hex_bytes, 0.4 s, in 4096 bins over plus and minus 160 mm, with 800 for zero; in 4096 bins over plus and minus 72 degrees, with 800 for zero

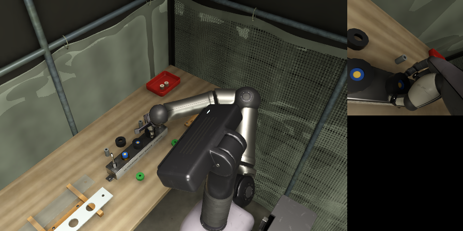R -101 913 827, 0 100 -1, -36 1 93, 23, tips 14 15 104, 13 64 105, 5 38 53, -9 36 47. Base. Camera 977, -1 71 71, 100 1 0

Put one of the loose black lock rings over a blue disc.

7FF7FA8007FC7FED01E40800800800800800800800800800800800800800800800
